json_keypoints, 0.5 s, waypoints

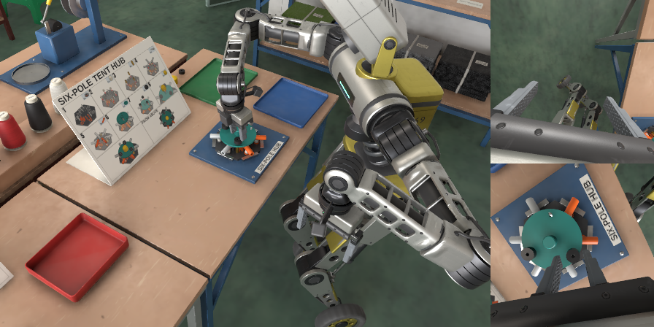R 367 -136 103, -16 -11 -98, -54 84 0, 36. L 271 377 240, 0 0 -100, 60 -80 0, 110. Base. Camera 558 859 997, -15 -68 -71, -98 18 4
{"right": {"points": [387.1, -122.9, 220.4, 382.4, -159.5, 102.8, 352.2, -112.5, 102.6]}, "left": {"points": [271.3, 377.3, 360.1, 310.4, 325.3, 240.1, 232.0, 429.0, 240.1]}, "base": [0.0, 0.0, 0.000]}

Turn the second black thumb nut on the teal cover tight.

{"right": {"points": [367.6, -135.4, 219.6, 384.5, -157.3, 99.5, 348.9, -114.3, 99.6]}, "left": {"points": [270.9, 377.4, 360.2, 310.0, 325.4, 240.2, 231.7, 429.1, 240.2]}}
